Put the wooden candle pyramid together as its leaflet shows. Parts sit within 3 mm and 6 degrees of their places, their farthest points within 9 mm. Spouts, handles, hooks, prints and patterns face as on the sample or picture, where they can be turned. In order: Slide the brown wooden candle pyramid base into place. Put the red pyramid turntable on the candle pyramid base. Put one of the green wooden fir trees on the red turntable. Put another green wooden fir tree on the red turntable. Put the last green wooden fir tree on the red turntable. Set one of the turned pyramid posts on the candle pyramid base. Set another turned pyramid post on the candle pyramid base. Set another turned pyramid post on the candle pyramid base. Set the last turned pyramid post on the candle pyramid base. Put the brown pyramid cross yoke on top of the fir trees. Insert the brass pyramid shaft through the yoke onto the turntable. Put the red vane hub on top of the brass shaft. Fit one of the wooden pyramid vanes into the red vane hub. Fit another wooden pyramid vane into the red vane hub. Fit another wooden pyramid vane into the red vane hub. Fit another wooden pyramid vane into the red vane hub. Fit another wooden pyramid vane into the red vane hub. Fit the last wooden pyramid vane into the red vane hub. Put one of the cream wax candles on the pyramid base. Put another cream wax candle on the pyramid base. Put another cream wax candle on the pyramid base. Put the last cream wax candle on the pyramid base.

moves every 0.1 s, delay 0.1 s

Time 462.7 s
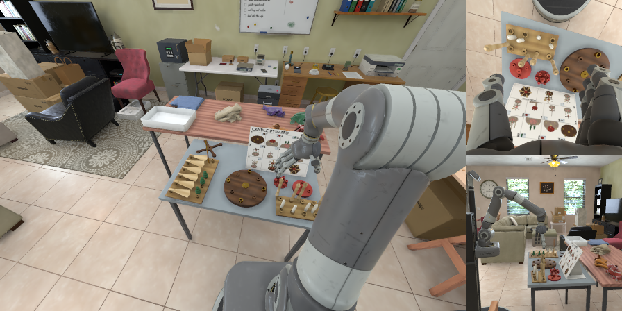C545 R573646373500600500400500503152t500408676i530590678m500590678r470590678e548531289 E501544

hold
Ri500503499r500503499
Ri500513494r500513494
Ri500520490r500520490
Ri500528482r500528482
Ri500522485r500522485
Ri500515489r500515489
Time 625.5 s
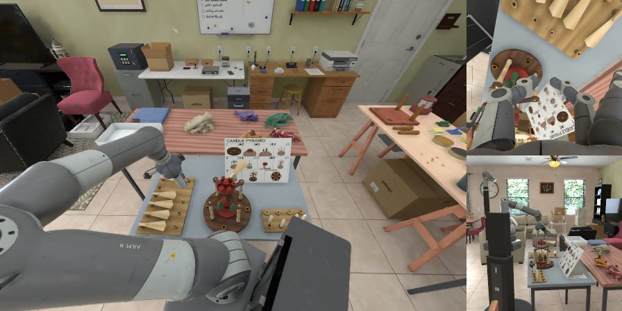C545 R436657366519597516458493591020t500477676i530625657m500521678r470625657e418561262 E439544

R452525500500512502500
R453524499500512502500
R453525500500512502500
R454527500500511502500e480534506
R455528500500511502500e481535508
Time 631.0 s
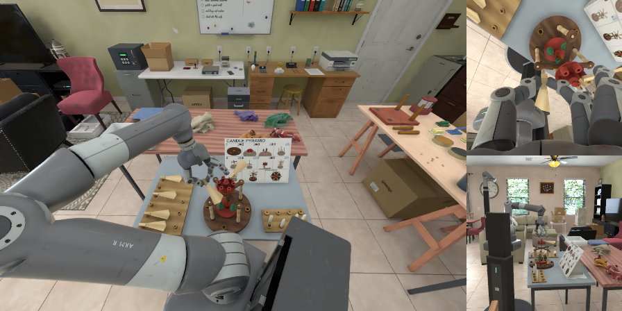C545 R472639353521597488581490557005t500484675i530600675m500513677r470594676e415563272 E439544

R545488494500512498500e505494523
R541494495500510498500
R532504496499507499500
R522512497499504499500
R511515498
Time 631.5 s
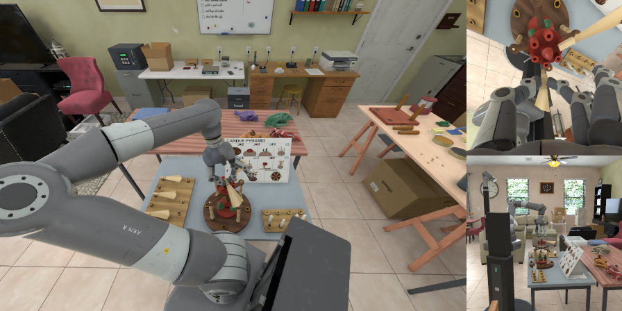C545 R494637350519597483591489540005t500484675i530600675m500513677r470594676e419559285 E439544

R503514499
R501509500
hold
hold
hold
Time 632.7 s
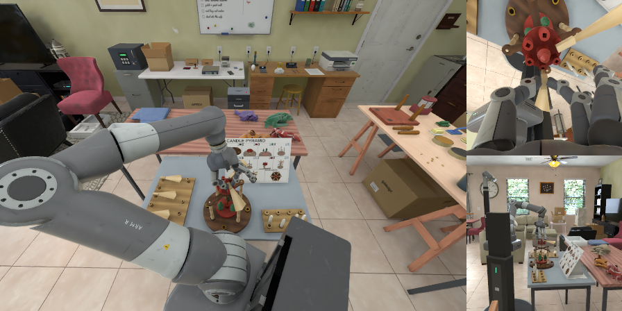C545 R495642350519597483591489540005t500484675i530600675m500513677r470594676e419559288 E439544

R501504500
R501504499
R500504499
R500505500
R499505501
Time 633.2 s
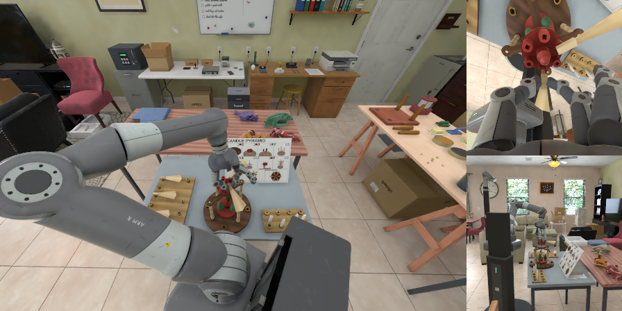C545 R495644350517597483591491540005t500484675i530600675m500513677r470594676e419560290 E439544

R499506502
R499507501
R500506500
R500504500
hold
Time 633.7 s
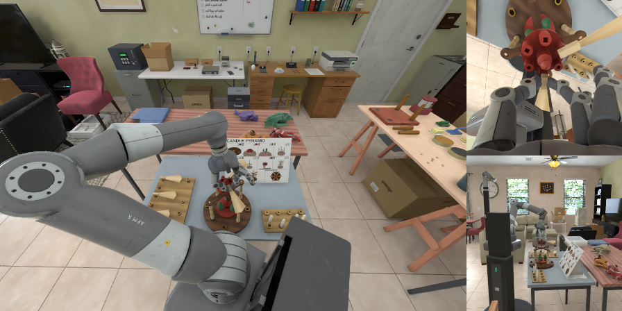C545 R495647351517597483591491540005t500484675i530600675m500513677r470594676e418561291 E439544

hold
R500500500
hold
R500502501499500501500
R500503501
R500505501499499500500
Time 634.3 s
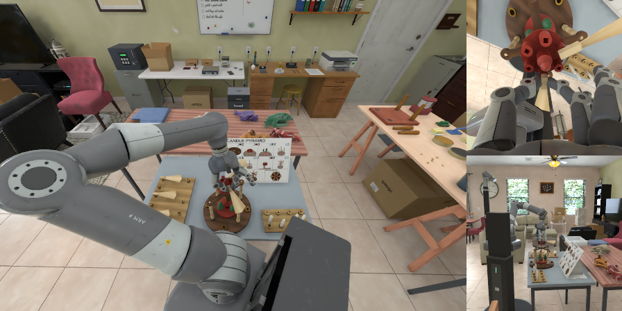C545 R495647351516597482591492540005t500484675i530600675m500513677r470594676e419560292 E439544

R499505500
R499503499501500498500
R500502498502500498500
hold
R500502499500500499500
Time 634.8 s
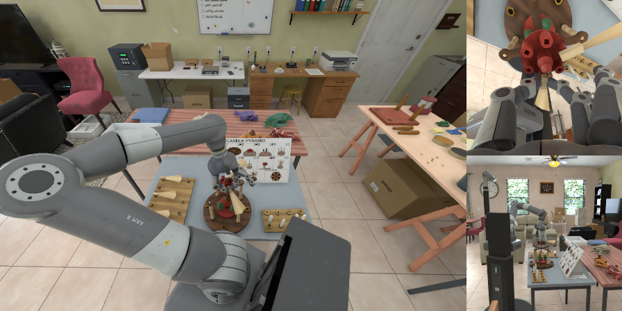C545 R495648351519597483591490541005t500484675i530600675m500513677r470594676e417562291 E439544

hold
hold
hold
R500500500t500521490m500467482
R500498500t500515494m500476489
Rt500505498m500492497
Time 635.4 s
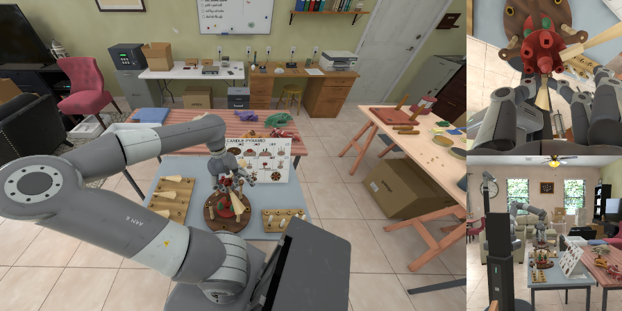C545 R495648350519597483591489541005t500484675i530600675m500513677r470594676e417562290 E439544

Rt500499500m500501500
Rt500498500m500502500
Rt500498499m500502499
hold
Rt500498500i500503498m500501500r500504498
Rt500499500m500501500
R500498500
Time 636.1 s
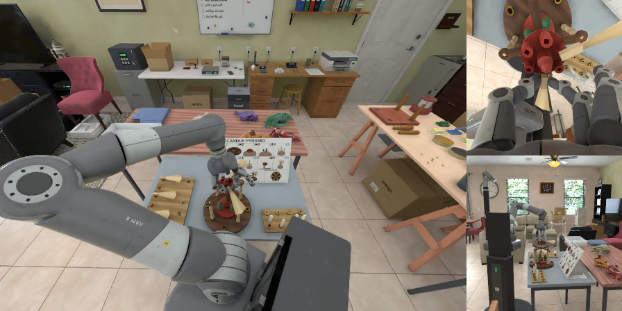C545 R495648350519597483590489541012t500481675i530601674m500516677r470595675e417562290 E439544

R500492500i500512492m500501500r500512494
R499486500t500497501i500516490m500504501r500520488
R496481500i500516489
R490480500500499500500t500497501i500512491r500512492
R476488500500495500500i500508493r500508495
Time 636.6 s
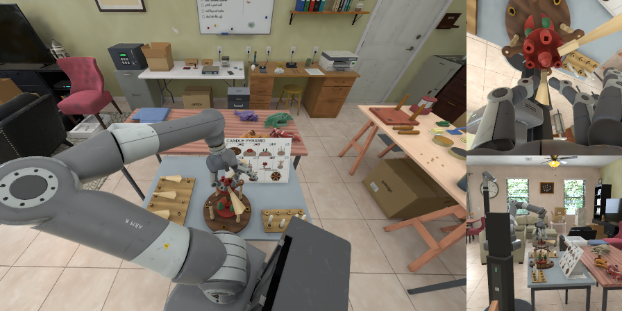C545 R494642350520597483590489541017t500479676i530616664m500519678r470613665e418560287 E439544

R462498500500491501500t500498500r500506496
R454508500500488501500r500505496
R452514500499486501500t500499500r500503497e490514472
R452518500499486501500i500501499r500504496e490515474
R452520500500486501500
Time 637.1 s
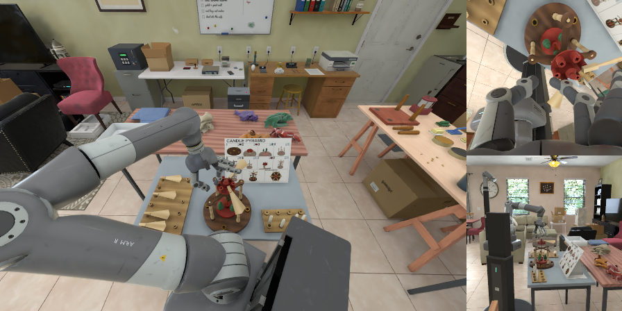C545 R471643351522597487580490559020t500477676i530624657m500520678r470621660e413566269 E439544

R453521500500486501500r500505496
R453522500500486502500r500503497
R453523500500486502500r500503497
R454522500500486501500r500501499
R454522500500486501500
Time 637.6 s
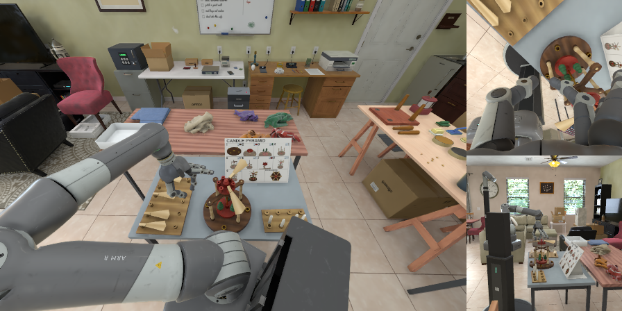C545 R447654351524597492563491577020t500477676i530624657m500520678r470624657e411572260 E439544

R453522500500486502500e494515489
R453522501500486502500e493516491
R453522501500486502500e494514493
R454522500500486502500e494514495
R454523500500486502500
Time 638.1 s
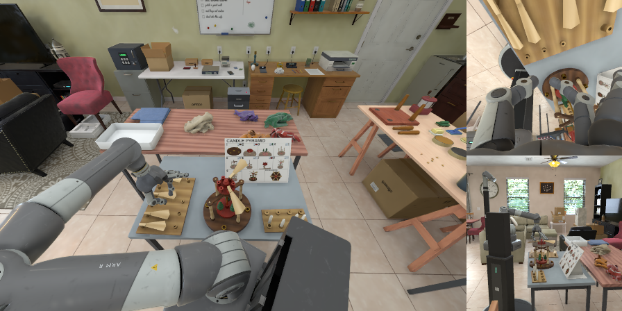C545 R419668351524597499537492592020t500477676i530624657m500520678r470625657e406582255 E439544

R455525501500486501500
R456526501500486501500
R458529501500486502500
R462531501500486502500e492521502
R471533501500490502500e492523501
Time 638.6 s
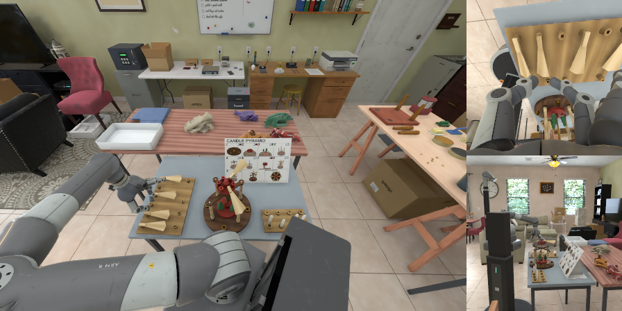C545 R394683351522597504511493599020t500477676i530624657m500520678r470625657e402592256 E439544

R481533501500494501500e493522502
R491526501501497501500
R498517501
R501508501
hold
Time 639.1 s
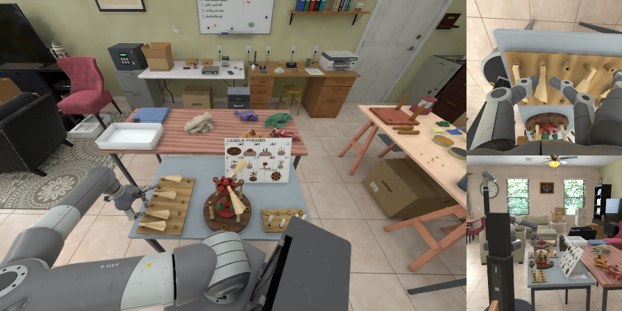C545 R387697351521597506503493600020t500477676i530624657m500520678r470625657e400599257 E439544

hold
hold
hold
R500506500
R500513500499500500500t500504500m500496500
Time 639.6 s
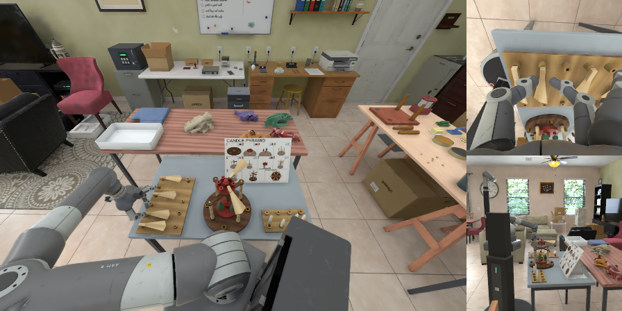C545 R387697351521598507503493600020t500477676i530625657m500520678r470625657e400599257 E439544

R500515500t500505500m500495500
R500512501t500505500m500495500
R500507500t500505500m500495500
Rt500500499m500495500
Rt500499500m500495500
